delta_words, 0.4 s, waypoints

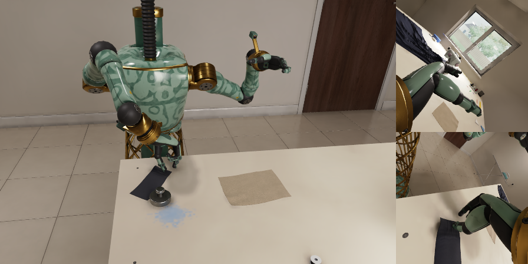R -70 491 724, 7 99 -11, 84 0 54, 9, tips 12 25 104, 13 56 105, 5 36 62. L 203 244 879, -47 -12 -87, -88 -2 48, 81, tips 13 10 103, 18 -89 104, 3 -89 105. Camera 505, 1 47 88, 100 -2 0

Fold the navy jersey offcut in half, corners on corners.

R left 2 up 49 away 2 tipnear 8 cw 2 tipright 8 open 3t501498500i500500501m500500500 L right 0
